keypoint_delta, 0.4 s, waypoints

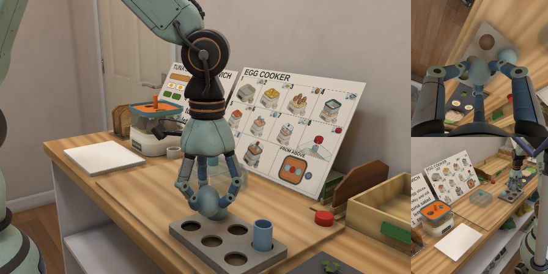R 5 293 583, 1 100 0, 75 -1 66, 39, tips 0 -28 146, 24 14 147, -24 13 146. Base. Camera 395, 0 30 96, 100 0 0

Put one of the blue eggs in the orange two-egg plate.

R460458633510499509488500490t500508497i489493496m511494496
